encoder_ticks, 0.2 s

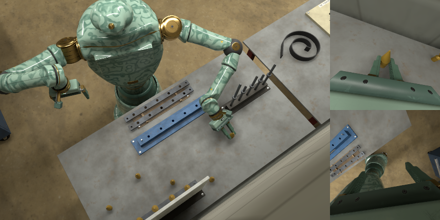R joints 126 60 -76 126 -112 144 -162, 327 -250 324, 0 0 -100, 0 -100 0, 110. L joints 69 66 -83 109 37 -83 118, 570 427 47, 70 42 -57, 51 -86 -1, 23. Torso joints 300. Base. Camera 902 68 1394, -37 5 -93, 22 97 -4
3477,2731,1188,3481,777,3683,200,110,2831,2798,1098,3290,2474,1104,3393,23,300,0,0,2048

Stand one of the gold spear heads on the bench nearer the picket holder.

3477,2731,1188,3481,777,3683,201,110,2817,2796,1096,3281,2451,1124,3406,0,300,0,0,2048
